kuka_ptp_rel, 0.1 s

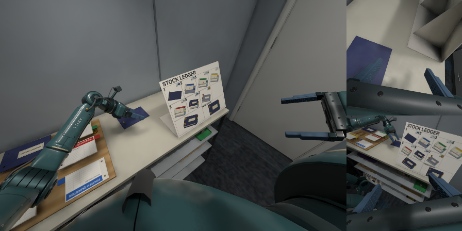R joints -35 45 74 122 -62 93 -63, 277 -411 272, 57 64 -52, 82 -50 28, 110. L joints 46 21 -34 74 -106 75 -30, 586 79 90, 20 -69 -70, -84 -48 24, 100. Torso joints 390. Base. Camera 109 -17 520, 70 -15 -70, -21 -98 0

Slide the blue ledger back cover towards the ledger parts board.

L: PTP_REL {A1 1.83, A2 -0.02, A3 -0.23, A4 -3.55, A5 -1.97, A6 1.47, A7 -3.35}
